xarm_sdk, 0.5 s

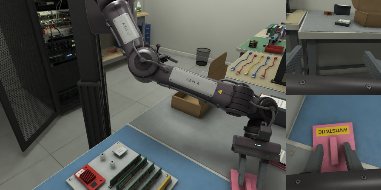R 525 -582 42, -13 -58 -81, -97 23 0, 36. L 334 362 30, 70 -71 -7, -71 -70 -1, 110. Base. Camera 258 -950 520, -8 86 -50, 100 9 0
right.set_servo_cartesian([525.3, -582.3, 41.5, 180.0, -36.2, -103.0])
right.set_gripper_position(280)
left.set_servo_cartesian([334.4, 361.5, 29.7, -174.1, -85.9, -51.4])
left.set_gripper_position(850)
base.move(0.0, 0.0, 0.0)

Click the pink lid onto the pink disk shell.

right.set_servo_cartesian([525.0, -582.7, 33.7, 180.1, -36.2, -103.1])
left.set_servo_cartesian([334.4, 361.6, 29.6, -173.4, -85.9, -52.1])
base.move(0.0, 0.1, 0.0)
